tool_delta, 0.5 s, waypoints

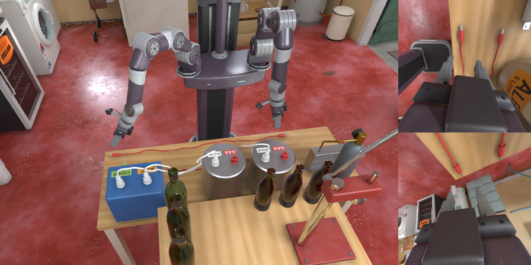R -413 990 899, -54 84 -5, -7 -10 -99, 52. L 380 996 1018, 16 99 -3, -3 -3 -100, 52. Base. Camera 1860, -1 72 69, 100 1 0

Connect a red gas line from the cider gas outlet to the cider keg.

R525488578497476477500 L539488580505497484500 B500500500
